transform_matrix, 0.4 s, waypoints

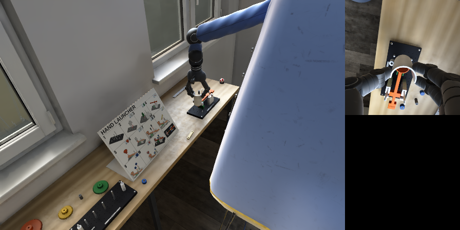R 634 -566 910, 1 -8 -100, 99 17 0, 42, tips 0 -32 176, 15 29 178, -15 35 178. Base. Camera 8 454 1701, 50 -61 -62, -81 -58 -8
matrix: -0.170 0.985 0.012 0.634 0.982 0.170 -0.080 -0.566 -0.081 -0.002 -0.997 0.910; gripper: 0.042; thumb: 0.000 -0.032 0.176; index: 0.015 0.029 0.178; middle: -0.015 0.035 0.178
base: 0.000 0.000 0.000

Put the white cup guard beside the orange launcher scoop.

matrix: -0.168 0.986 0.015 0.634 0.982 0.169 -0.079 -0.567 -0.081 0.002 -0.997 0.869; gripper: 0.027; thumb: 0.000 -0.020 0.173; index: 0.015 0.019 0.175; middle: -0.015 0.023 0.175
